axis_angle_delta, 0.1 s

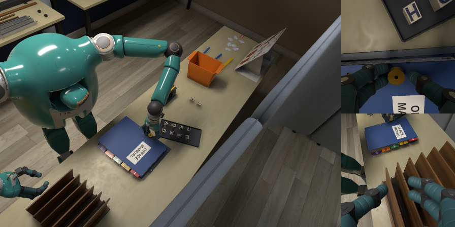R 399 -257 270, 0 68 -73, 100 -5 -4, 29, tips 0 -24 145, 12 23 146, -12 23 146. L 384 284 55, 0 0 -100, 99 11 0, 30, tips 0 24 145, 12 -23 146, -12 -23 147. Base. Camera 870 -216 1152, -38 49 -78, 65 75 15

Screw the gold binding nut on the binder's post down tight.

right position: 0.0 0.0 0.0; gripper: 2.9; thumb: 0.0 0.0 0.0; index: 0.0 0.0 0.0; middle: 0.0 0.0 0.0
left position: -0.1 0.1 0.0; rotation: 0.00 0.00 1.00 29.5; gripper: 3.0; thumb: 0.0 0.0 0.0; index: 0.0 0.0 0.0; middle: 0.0 0.0 0.0
base: 0.0 0.0 0.0
